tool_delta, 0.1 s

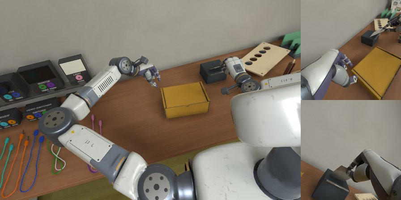R 283 585 728, -16 57 81, -11 -82 56, 0, tips 15 39 124, 17 51 125, 6 43 68, -10 41 61, -22 40 55. L -46 577 648, 44 88 -15, -33 0 -94, 18, tips 15 -23 124, 15 -69 125, 7 -44 74, -10 -40 66, -22 -39 59. Base. Camera 736, -10 73 67, 99 14 0

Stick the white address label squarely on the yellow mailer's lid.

R532508477500499502500t500503499i501495498m500500501r500500500l500500500 L500500501500500500499t500500500i500500500m500500500r500500500l500500501 B500500500
